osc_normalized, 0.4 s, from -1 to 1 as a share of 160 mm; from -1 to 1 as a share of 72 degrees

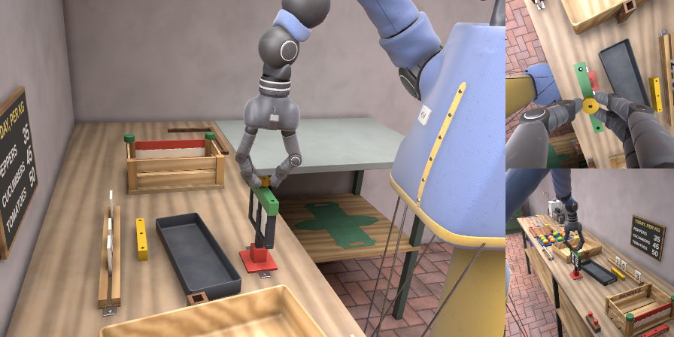R 573 137 213, 3 -1 -100, 99 -14 3, 16, tips 0 -22 176, 15 16 177, -15 17 177. Base. Camera 681 945 560, -9 -92 -38, -100 8 6

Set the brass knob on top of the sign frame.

[0.003, 0.007, 0.000, -0.003, 0.002, -0.434, 0.99, 0.000, 0.000, 0.000, 0.000, 0.000, 0.000, 0.000, 0.000, 0.000, 0.000, 0.000, 0.000]
